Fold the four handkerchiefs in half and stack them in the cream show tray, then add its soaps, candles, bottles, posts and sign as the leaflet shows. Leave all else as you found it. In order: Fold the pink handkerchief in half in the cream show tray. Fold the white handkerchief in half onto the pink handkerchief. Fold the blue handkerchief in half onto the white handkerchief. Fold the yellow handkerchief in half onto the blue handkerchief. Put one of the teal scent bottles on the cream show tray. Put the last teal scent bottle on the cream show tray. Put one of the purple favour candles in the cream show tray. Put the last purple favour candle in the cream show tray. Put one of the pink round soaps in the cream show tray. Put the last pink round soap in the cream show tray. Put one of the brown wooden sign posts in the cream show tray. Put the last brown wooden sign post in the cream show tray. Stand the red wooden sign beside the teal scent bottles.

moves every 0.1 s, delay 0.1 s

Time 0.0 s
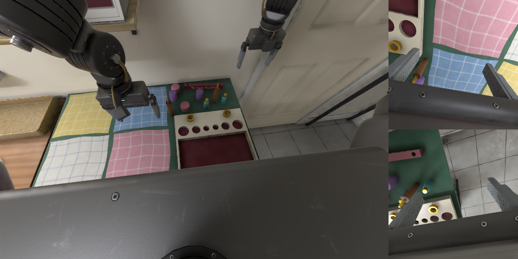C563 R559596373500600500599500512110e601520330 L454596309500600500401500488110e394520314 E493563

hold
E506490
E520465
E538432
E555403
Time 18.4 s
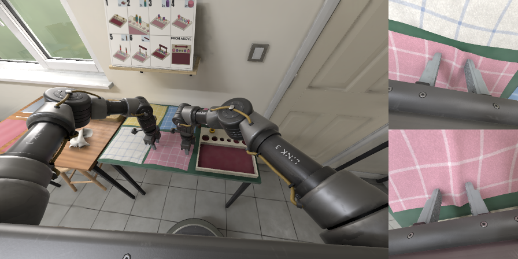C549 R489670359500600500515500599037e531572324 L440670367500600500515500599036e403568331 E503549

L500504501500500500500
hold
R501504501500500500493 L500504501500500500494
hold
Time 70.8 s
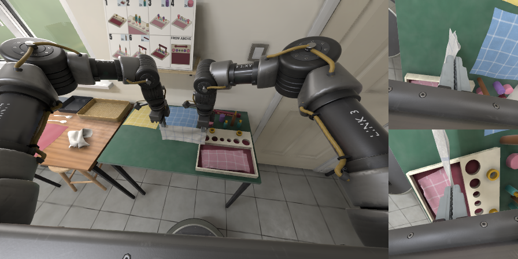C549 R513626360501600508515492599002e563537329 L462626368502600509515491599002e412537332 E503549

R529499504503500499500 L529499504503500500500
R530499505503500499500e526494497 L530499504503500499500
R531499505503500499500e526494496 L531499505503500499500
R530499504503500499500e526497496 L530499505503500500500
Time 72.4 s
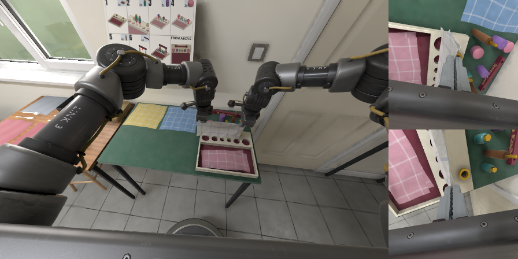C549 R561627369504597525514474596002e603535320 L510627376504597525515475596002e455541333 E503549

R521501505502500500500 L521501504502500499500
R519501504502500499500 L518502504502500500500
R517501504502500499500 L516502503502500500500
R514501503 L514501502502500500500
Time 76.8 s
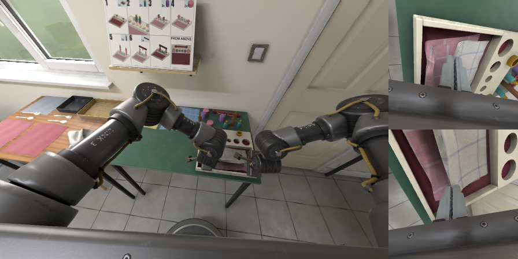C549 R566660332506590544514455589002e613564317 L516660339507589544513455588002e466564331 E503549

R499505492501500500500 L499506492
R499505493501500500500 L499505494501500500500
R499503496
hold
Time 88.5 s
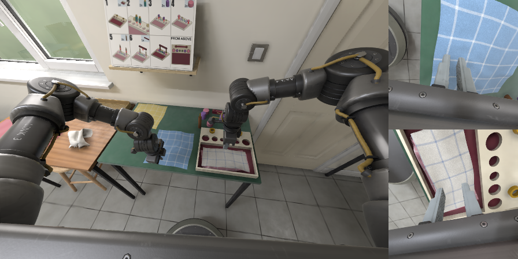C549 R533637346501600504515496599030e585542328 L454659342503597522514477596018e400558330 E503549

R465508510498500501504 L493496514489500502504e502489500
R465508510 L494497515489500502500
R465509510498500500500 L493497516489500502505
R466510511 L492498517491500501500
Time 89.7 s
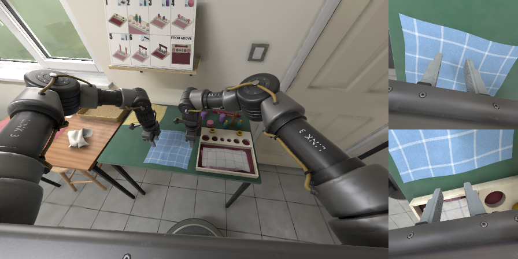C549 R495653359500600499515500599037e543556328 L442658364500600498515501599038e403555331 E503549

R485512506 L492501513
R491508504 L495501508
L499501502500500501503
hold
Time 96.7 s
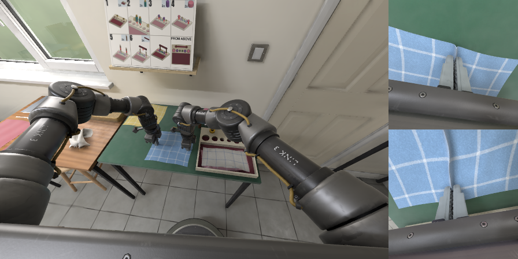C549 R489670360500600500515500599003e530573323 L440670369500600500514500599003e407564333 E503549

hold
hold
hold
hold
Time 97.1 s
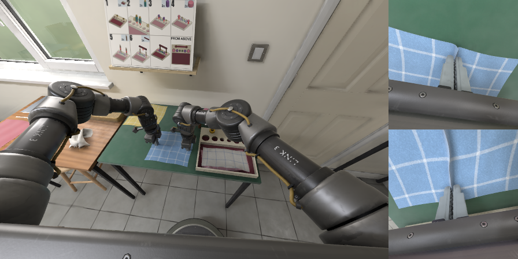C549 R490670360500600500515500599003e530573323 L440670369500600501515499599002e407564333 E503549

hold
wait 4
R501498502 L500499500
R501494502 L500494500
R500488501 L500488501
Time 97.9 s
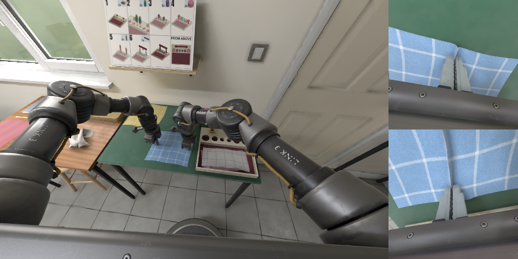C549 R490669360500600500515500599002e531572323 L440669369500600500515500599002e406563332 E503549

R500484499 L500483500
R501480499 L500481499
R500479500 L500479500
R500477500 L500477500
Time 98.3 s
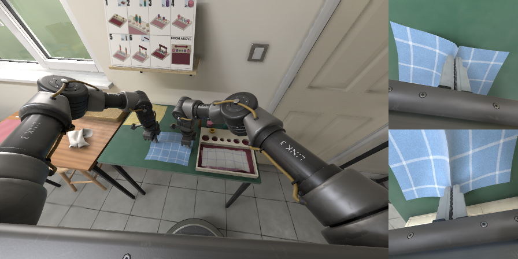C549 R490662360500600500515500599002e533568325 L440662369500600501515499599002e405559332 E503549

R500476500 L500476500
R501475500 L500475500
R500474499 L500473500e497481498
R500473499 L500473499e499478498
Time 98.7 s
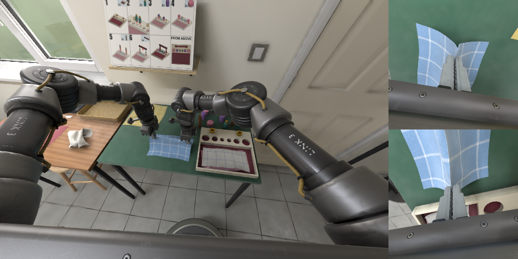C549 R490650360500600500515500599002e536559326 L440650369500600501515499599002e402550331 E503549

R500473500 L500474499e499481498
R500474500 L500474500
R500476499 L500475500
R500477500 L500477500
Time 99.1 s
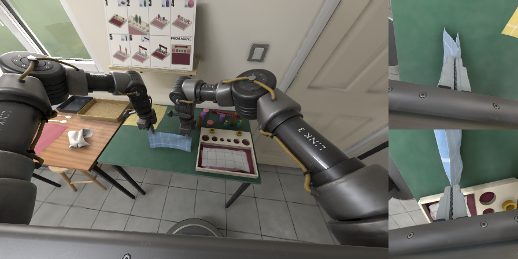C549 R490640360500600500515500599002e537553327 L440641369500600501515499599002e401544330 E503549

R501478500e499479498 L501478500
R501481500e497477497 L500480500
R500482500 L500483500
R499486499 L500486500
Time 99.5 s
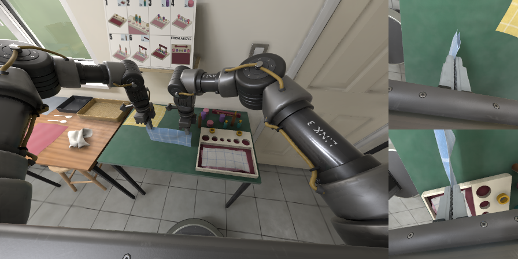C549 R490631360500600500515500599002e538544326 L440631369500600500515500599002e400538329 E503549

R500490500 L500490500
R501495500 L501494500
hold
L500500500
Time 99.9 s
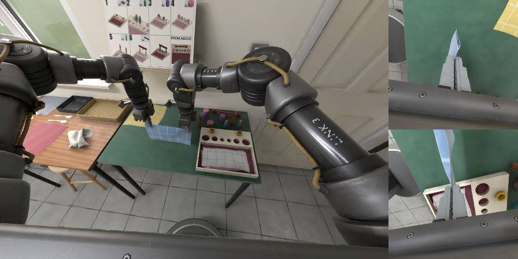C549 R490628360500600500515500599002e538541326 L440628369500600500515500599002e400536328 E503549

hold
hold
hold
hold
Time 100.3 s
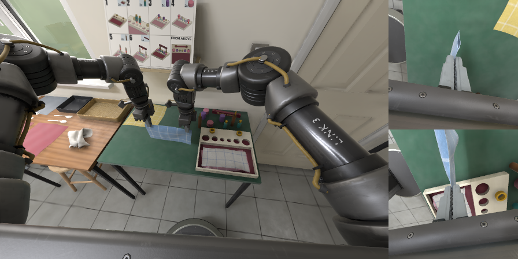C549 R490628360500600500515500599002e538541326 L440628369500600500515500599002e400536328 E503549

hold
hold
hold
hold
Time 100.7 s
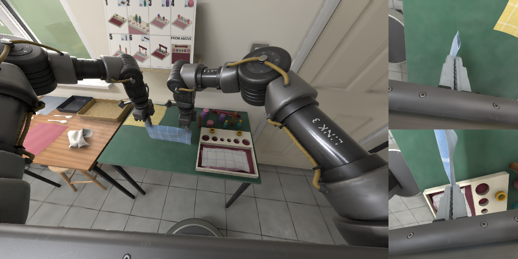C549 R490628360500600500515500599002e538541326 L440628369500600500515500599002e400536328 E503549

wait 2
R506499500 L506499500
R512498501501500499500 L512499500501500500500
R517498502502500499500 L517499500502500500500
R519498502502500500500 L519498501502500500500
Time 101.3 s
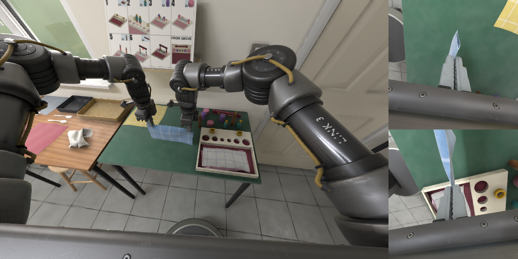C549 R494627361501600502515498599002e542540327 L445628369500600502515498599002e403536329 E503549

R520498501502500500500 L520498501502500500500
R521498502502500500500 L521498501502500499500
R522498502502500500500 L522499501503500499500e515497504
R524498503502500499500 L524498502
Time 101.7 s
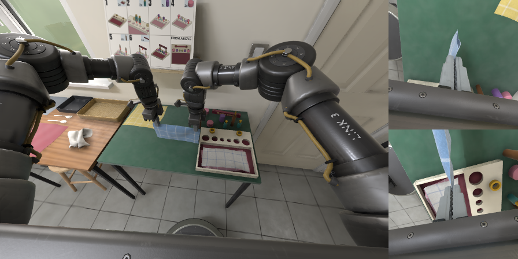C549 R503627361500600505515495599002e553538328 L454627370501600505515495599002e408535331 E503549

R526498503502500499500 L525498502503500500500
R527499503503500499500 L526498502503500500500
R527499503503500500500 L527499502503500499500
R528499503503500499500e525495499 L528499502503500499500
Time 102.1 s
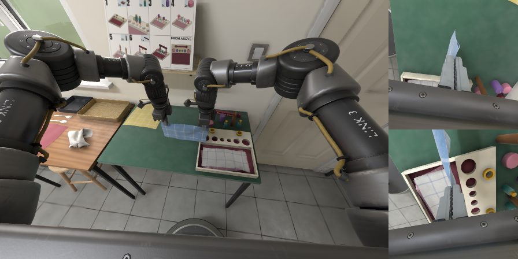C549 R514626363501600509515491599002e563537329 L464626371501600509515491599002e416535333 E503549

R529499503503500499500e525494498 L529499503503500500500
R529499503503500499500e526495497 L529499503503500500500
R530499504503500500500e527497497 L529500503503500499500
R530500504503500500500e527497496 L529500503504500499500
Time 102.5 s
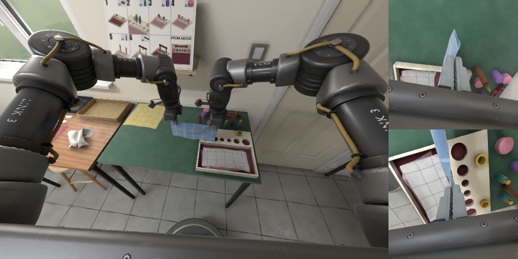C549 R525626364502599513515487598002e572535328 L475626372502599512515487598002e424535334 E503549

R530500504503500499500 L530499503504500499500
R529500503503500499500 L530500503503500500500
R529500504503500499500 L529500504503500500500
R529500505503500500500 L529500503503500499500
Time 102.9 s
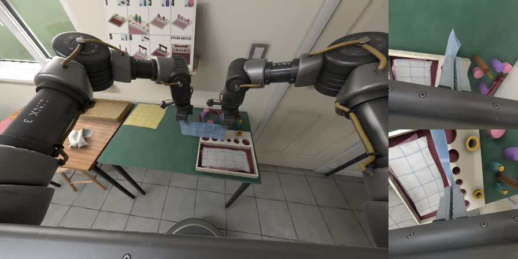C549 R539626366503598518514482597002e586534326 L490626374502598518514482597002e437537335 E503549

R529500504503500500500 L529501503503500499500
R528500504503500499500 L528501504503500499500
R527501504503500499500 L527501504504500500500e527502497
R526501505503500499500 L526501504504500500500e526501496
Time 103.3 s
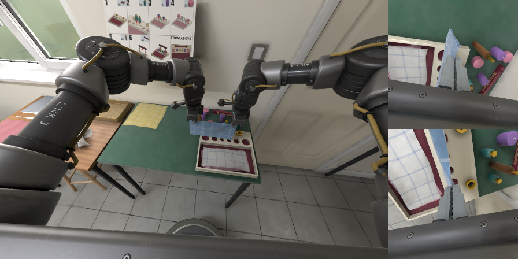C549 R551626368504597522514478596002e596535323 L502626375503598522514478596002e448538334 E503549

R526501504503500500500 L525501504503500499500e525502496
R525501504 L524501504502500499500
R523501504502500500500 L523501504503500499500
R521502504503500499500 L521501503503500500500
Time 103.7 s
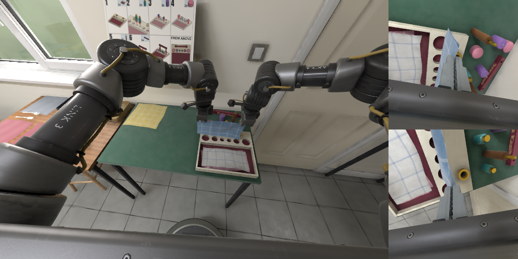C549 R562627370504597525514474596002e604536320 L512627377504597526514474596002e458540332 E503549

R519502503 L519501503502500500500
R518501503502500499500 L518501503502500500500
R516501503e510498494 L516502502502500499500
R514501502502500500500 L513501502502500499500
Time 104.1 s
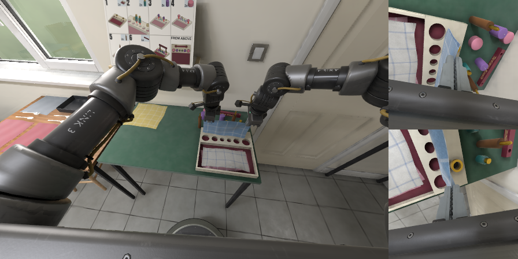C549 R569627372505596528514472595002e609536318 L519628378504596528514472595002e465541330 E503549

R508500501 L508500501
hold
L500500500
R499500500
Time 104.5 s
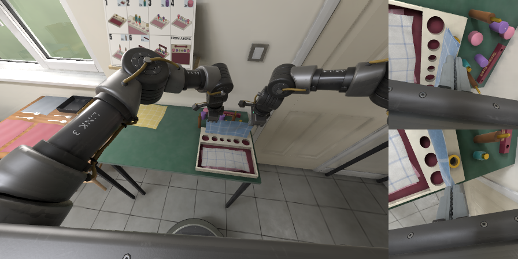C549 R572628372505595529514470594002e611536316 L522628379505596529514470595002e469543329 E503549

hold
hold
hold
R500503498 L499503498
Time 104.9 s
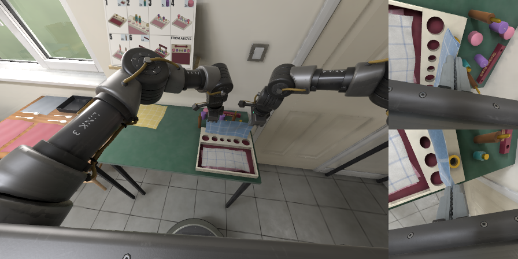C549 R572628372505595529514470594002e611536316 L522628379505596529514470595002e469543329 E503549

R499506496 L499506496
R499508495 L499508495
R499509494 L499509494
R500510493 L499510493
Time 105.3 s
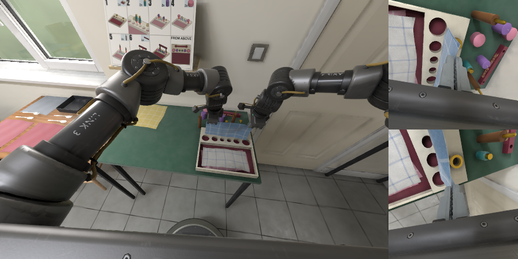C549 R572631370505595529514470594002e612538316 L522631377505596529514470595002e468544330 E503549

R499511493 L499510492
R498511492 L498510492500500501500
R498510491 L498511491
R498510490 L498511490
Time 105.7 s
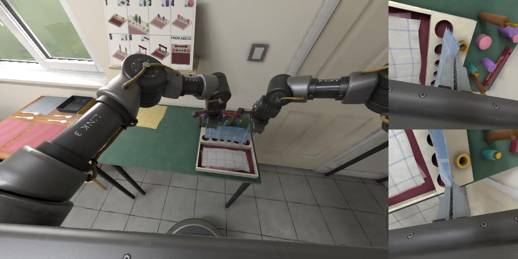C549 R571635367505595529514470594002e613541316 L521636373504596529514470594002e467547330 E503549

R498511489 L498511489501500500500
R498511488501501500500 L498510489
R498511488 L498510488501500499500
R498510487501500500500 L498510487
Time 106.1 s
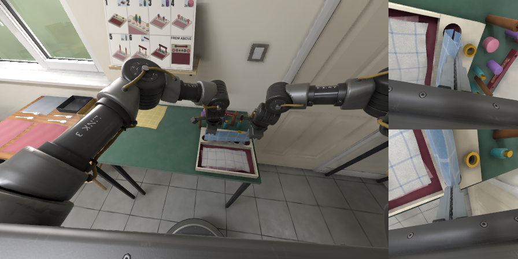C549 R570640362505595530515469594002e614544316 L521640369504595531514469594002e465549331 E503549

R498510486501500500500e504504498 L498511486501500500500
R498510486502500500500e502503499 L498510485502500500500e499502501
R498509485502500500500 L497509485502500500500
R498508485502500500500 L497508485502500500500
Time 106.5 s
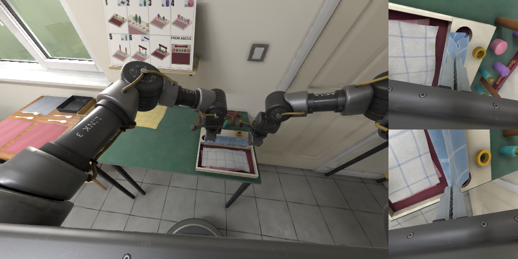C549 R570645356505594533515467593002e615546316 L520645363505594533514467593002e463551332 E503549

R497509484503500499500 L497509484502500500500
R497508484 L497508484503500500500
R497508484502500500500 L497508484503500499500
R498508484503500500500 L498508484502500499500
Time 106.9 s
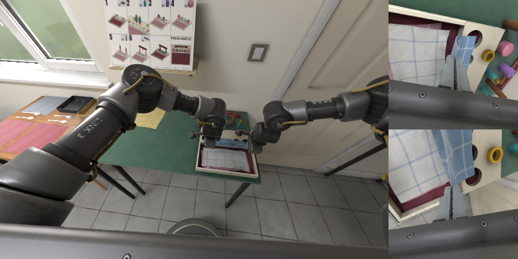C549 R569648349505593536514464592002e615549316 L519648356505593537514463592002e463553332 E503549

R498508484 L498508484502500500500
R498508485502500499500 L498508485502501500500
R497509486502500499500 L498509486502500500500
R497509486502500500500 L497509486502500500500
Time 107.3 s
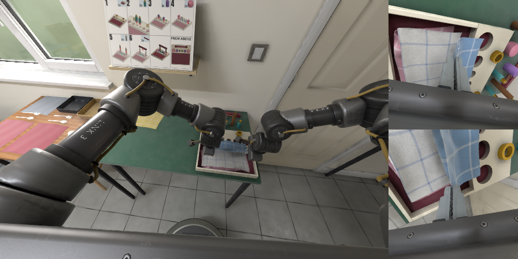C549 R568652343506592539514461591002e614553316 L518652350506592539514460591002e463556332 E503549

R498509486502500500500 L497509486502500500500
R498509486502500500500 L498509487502500500500
R498508487502500499500 L498509487502500500500e507504498
R498508488502500499500 L498508487502500500500
